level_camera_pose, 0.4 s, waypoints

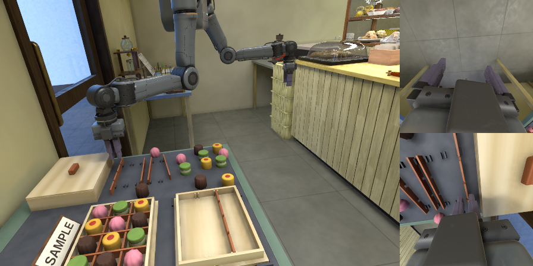R -325 370 737, 0 100 0, -99 0 -12, 14. L 520 332 1488, 0 100 0, -14 0 -99, 94. Base. Camera 1369, -3 39 92, 100 8 0
R419593434500600500401500488014 L630583622500600500486500401094 B500500500

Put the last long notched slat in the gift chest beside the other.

R419607432500600500401500488014
